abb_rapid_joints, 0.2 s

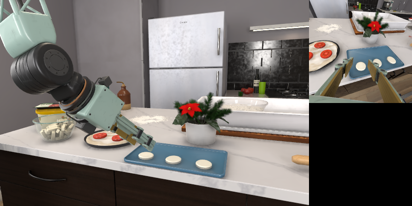R joints 78 41 122 107 42 23, 400 -721 66, 71 -27 -65, -36 -93 -1, 63. Torso joints 161. Base. Camera -153 -986 286, 92 35 -17, 36 -93 -2
MoveAbsJ [78.3,40.9,121.6,106.6,42.1,23.1], vmax, fine, tool0;
g_MoveTo 63.3;
Set_torso [161.3];
Set_base [0.0,0.0,0.0];

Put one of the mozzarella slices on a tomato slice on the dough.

MoveAbsJ [78.1,40.8,122.0,108.8,41.6,21.5], vmax, fine, tool0;
g_MoveTo 62.7;
Set_base [0.0,0.2,0.0];
